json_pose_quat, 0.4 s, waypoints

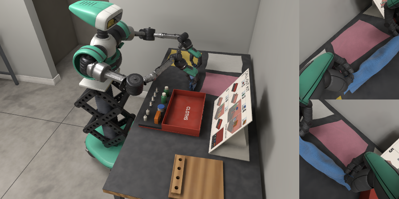R 605 59 71, 0 8 -100, 99 16 1, 0, tips 17 44 122, 21 59 125, 4 59 125, -12 54 122, -28 57 109. L 604 241 72, 0 -9 -100, -98 18 -1, 0, tips 17 -46 121, 22 -61 125, 5 -58 124, -13 -55 122, -28 -57 109. Base. Camera 722 -1254 975, -23 74 -63, 96 26 -5
{"right": {"position": [0.605, 0.059, 0.071], "rotation": [0.028, -0.647, -0.761, -0.031], "gripper": 0.000, "thumb": [0.017, 0.044, 0.122], "index": [0.021, 0.059, 0.125], "middle": [0.004, 0.059, 0.125], "ring": [-0.012, 0.054, 0.122], "little": [-0.028, 0.057, 0.109]}, "left": {"position": [0.604, 0.241, 0.072], "rotation": [0.030, 0.638, -0.769, 0.033], "gripper": 0.000, "thumb": [0.017, -0.046, 0.121], "index": [0.022, -0.061, 0.125], "middle": [0.005, -0.058, 0.124], "ring": [-0.013, -0.055, 0.122], "little": [-0.028, -0.057, 0.109]}, "base": [0.000, 0.000, 0.000]}

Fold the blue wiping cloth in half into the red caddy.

{"right": {"position": [0.568, 0.058, 0.028], "rotation": [0.028, -0.647, -0.761, -0.032], "thumb": [0.018, 0.063, 0.112], "index": [0.020, 0.044, 0.119], "middle": [0.004, 0.052, 0.122]}, "left": {"position": [0.568, 0.243, 0.030], "rotation": [0.029, 0.638, -0.769, 0.033], "thumb": [0.019, -0.062, 0.112], "index": [0.021, -0.047, 0.120], "middle": [0.005, -0.053, 0.122]}}
